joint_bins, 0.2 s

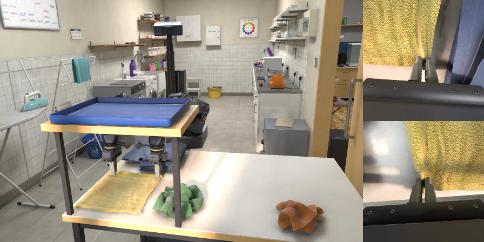R joints -9 74 1 31 -22 79 -76, 683 -116 816, 0 0 -100, 100 0 0, 5. L joints -17 76 -31 31 10 78 -85, 681 109 816, 1 -1 -100, -100 0 -1, 6. Torso joints 442. Base. Camera 1863 506 1415, -94 -22 -27, -22 97 -3

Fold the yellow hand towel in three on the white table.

128 127 128 130 128 126 128 6 128 128 128 129 128 127 128 7 128 128 128 128
